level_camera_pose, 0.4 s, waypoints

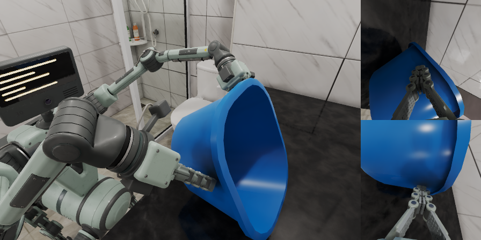R 33 315 239, 67 71 22, 60 -34 -72, 0. L 187 317 457, 29 45 -85, 62 -76 -19, 0. Camera 1436, -3 58 81, 100 4 0
R508579310567571522560466428000 L547579364529545415562424481000

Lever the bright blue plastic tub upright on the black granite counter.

R499578323587547511545431443000 L534578373538510408531405503000
